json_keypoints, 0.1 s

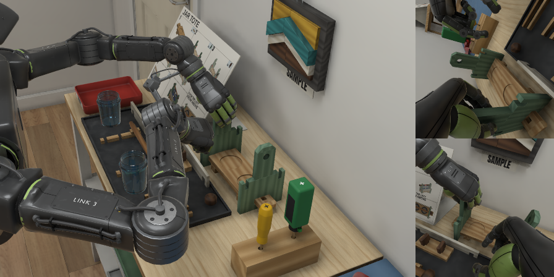R 481 -8 168, -2 41 -91, 99 12 3, 18, tips 15 23 125, 15 70 125, 6 43 74, -10 40 66, -22 39 59. L 608 111 145, 49 7 -87, -9 100 3, 18, tips 16 -27 125, 22 -59 126, 5 -60 125, -13 -58 121, -27 -57 109. Base. Camera 167 -993 916, 28 77 -57, 94 -33 2
{"right": {"points": [483.5, -57.6, 277.1, 461.6, -10.6, 167.3, 499.4, -5.9, 168.3], "thumb": [14.9, 23.4, 124.5], "index": [15.0, 69.5, 125.3], "middle": [6.3, 43.5, 74.3], "ring": [-9.6, 40.0, 66.0], "little": [-21.6, 39.3, 59.4]}, "left": {"points": [549.8, 102.3, 249.8, 606.6, 129.9, 146.0, 610.1, 92.4, 144.8], "thumb": [15.6, -26.8, 125.4], "index": [22.2, -59.0, 126.1], "middle": [4.7, -59.9, 125.3], "ring": [-12.6, -57.6, 121.5], "little": [-27.2, -56.6, 109.3]}, "base": [0.0, 0.0, 0.000]}

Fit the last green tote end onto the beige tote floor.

{"right": {"points": [483.7, -57.7, 277.0, 461.9, -10.7, 167.1, 499.5, -6.0, 168.2], "thumb": [14.4, 23.6, 124.1], "index": [14.8, 69.8, 125.3], "middle": [6.2, 43.2, 73.8], "ring": [-9.6, 40.0, 66.1], "little": [-21.4, 39.4, 59.4]}, "left": {"points": [549.8, 102.5, 249.4, 605.5, 140.6, 145.9, 610.9, 82.3, 144.0], "thumb": [15.7, -18.6, 124.5], "index": [21.2, -72.8, 125.2], "middle": [4.6, -71.2, 125.3], "ring": [-12.6, -69.6, 121.5], "little": [-27.7, -69.8, 109.3]}}
